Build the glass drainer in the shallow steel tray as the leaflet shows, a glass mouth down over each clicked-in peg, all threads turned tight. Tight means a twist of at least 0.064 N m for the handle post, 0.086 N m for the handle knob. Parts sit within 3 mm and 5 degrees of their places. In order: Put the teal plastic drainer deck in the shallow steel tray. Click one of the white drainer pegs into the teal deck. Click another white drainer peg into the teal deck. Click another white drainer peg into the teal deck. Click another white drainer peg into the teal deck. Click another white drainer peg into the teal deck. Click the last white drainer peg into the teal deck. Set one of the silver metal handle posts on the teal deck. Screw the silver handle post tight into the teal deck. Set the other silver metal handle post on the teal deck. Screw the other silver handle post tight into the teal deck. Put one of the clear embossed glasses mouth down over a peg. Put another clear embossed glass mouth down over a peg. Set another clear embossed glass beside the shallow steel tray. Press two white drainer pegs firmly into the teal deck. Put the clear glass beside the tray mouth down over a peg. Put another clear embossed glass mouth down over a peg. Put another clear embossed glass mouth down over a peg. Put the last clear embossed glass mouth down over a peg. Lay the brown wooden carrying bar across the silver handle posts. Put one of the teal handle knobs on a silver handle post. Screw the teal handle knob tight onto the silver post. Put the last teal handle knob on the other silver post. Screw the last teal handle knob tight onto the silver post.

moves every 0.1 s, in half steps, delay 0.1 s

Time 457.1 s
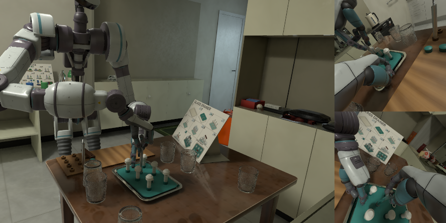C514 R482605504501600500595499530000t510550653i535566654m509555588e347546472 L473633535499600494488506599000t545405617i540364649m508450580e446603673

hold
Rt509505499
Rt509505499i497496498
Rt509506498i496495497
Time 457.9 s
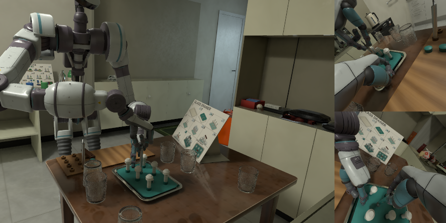C514 R482605504501600500595499530000t522545653i526571654m509555588e347546472 L473633535499600494487505599000t545405617i540364649m508450580e446603673

Rt501499500i498501500 Li499511504
Rt499496500i499504500
Rt498494500i499505500
Rt496496500i501504500
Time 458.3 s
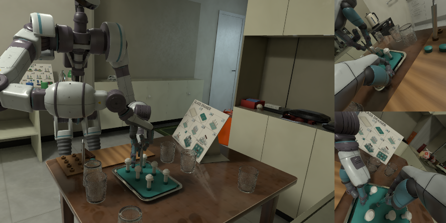C514 R482605504501600500595499530003t523541653i524575654m509555588e347546472 L473633535499600494487505599000t545405617i540364650m508450580e446603673

Rt492499500i507500500
Rt487504500i511496500
Rt488508500i512493500
Rt493508500i507493500
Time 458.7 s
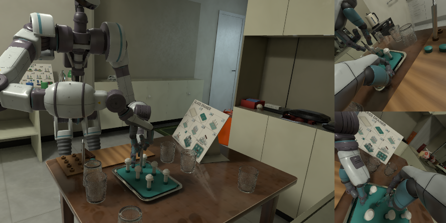C514 R482605504501600500595499530000t511543653i535572655m509555588e347546472 L473633535499600494487506599000t545405617i540364650m508450580e446603673

Rt501508499i501493499
Rt506509499i495491498
Rt508509498i494491497
R502502499t508505499i496495498
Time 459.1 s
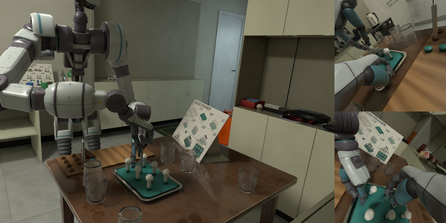C514 R482605504501600500595499530000t511549653i534566654m509555588e347546472 L473633535499600494487506599000t545405617i540364650m508450580e446603673

Rt508505499i497496498
Rt509505499i497496498
Rt510505499i497496498
Rt510506498i496495498 Li499511503
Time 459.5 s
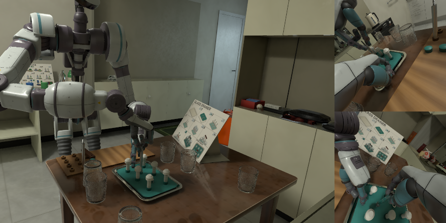C514 R482605504501600500595499530000t513547653i531568654m509555588e347546472 L473633535499600494487505599000t545405617i540364650m508450580e446603673

Rt510507497i495495497
Rt509508497
Rt507509497i497493497
Rt505509497
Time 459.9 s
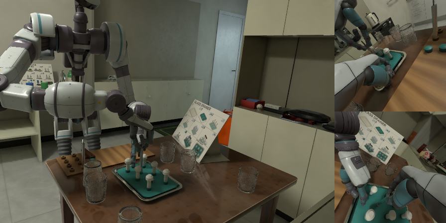C514 R482605504501600500595499530000t523545653i526571654m509555588e347546472 L473633535499600494487505599000t545405617i540364649m508450580e446603673

Rt500498499i498502500
Rt499494500i499505500
Rt497494500i500505500
Rt493497500i504503500
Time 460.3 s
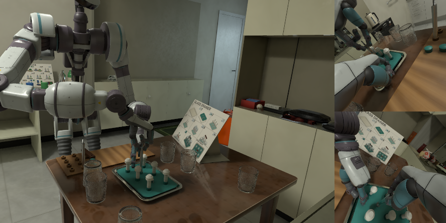C514 R482605504502600500595499530004t523540653i524575654m509555588e347546472 L473633535499600494487505599000t545405617i540364649m508450580e446603673

Rt489502500i510498500 Li499511504
Rt487506500i512494500
Rt491508500i509493500
Rt498508499i503493499
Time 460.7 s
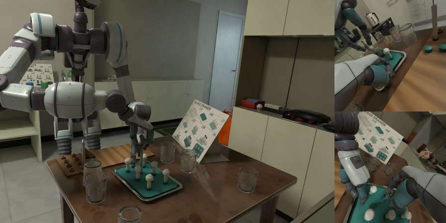C514 R482605504501600500595499530000t509544653i536571655m509555588e347546472 L473633535499600494487506599000t545405617i540364650m508450580e446603673

Rt504509499i497492498
Rt508509499i495491498
Rt509506500i496494499
R502502499i497495499
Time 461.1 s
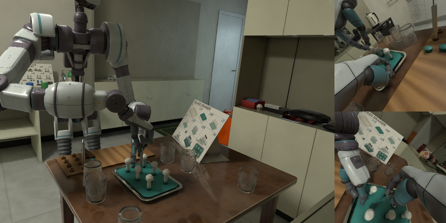C514 R482605504502600500595499530000t511549653i534566654m509555588e347546472 L473633535499600494487506599000t545405617i540364650m508450580e446603673

Ri497496498
Rt509505498i496496497
Rt510506498i496496497
Rt511506497i496495497
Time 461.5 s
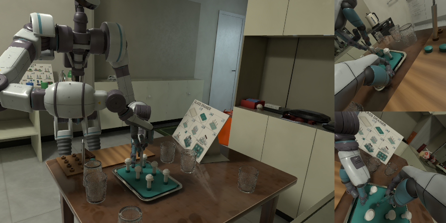C514 R482605504501600500595499530000t515546653i531568654m509555588e347546472 L473633535499600494487505599000t545405617i540364650m508450580e445603673

Rt510507497i496494497 Li499512504
Rt508508497i496493498
Rt506509497
Rt501499500i498502500
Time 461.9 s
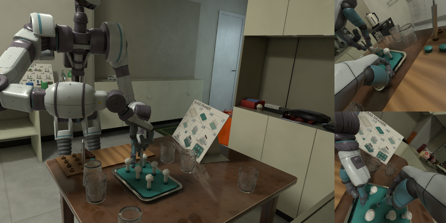C514 R482605504501600500595499530000t524545653i525570655m509555588e347546472 L473633535499600494487505599000t545405617i540364650m508450580e446603673

Rt499496500i499505500
Rt498494500i499506500
Rt495496500i502504500
Rt491500500i508500500
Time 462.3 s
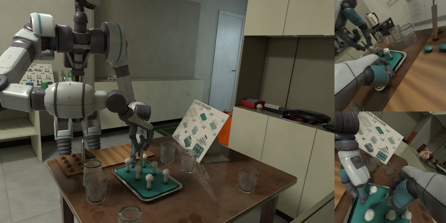C514 R482605504501600500595499530005t522540653i524576655m509555588e347546472 L473633535499600494487506599000t545405617i540364650m508450580e446603673

Rt487505500i512495500
Rt488508500i511493500
Rt494508499i505493499
Rt502508499i499492498 Li498511503
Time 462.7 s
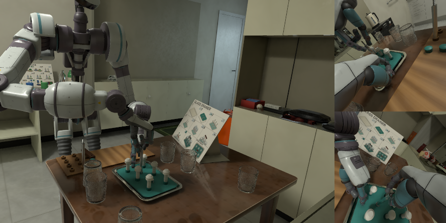C514 R482605504501600500595499530000t508546653i537570655m509555588e347546472 L473633535499600494487506599000t545405617i540364650m508450580e446603673

Rt507509499i495491498
Rt508508499i495491498
Rt508505500i496495499
Rt509505499i497496498 Li499511504
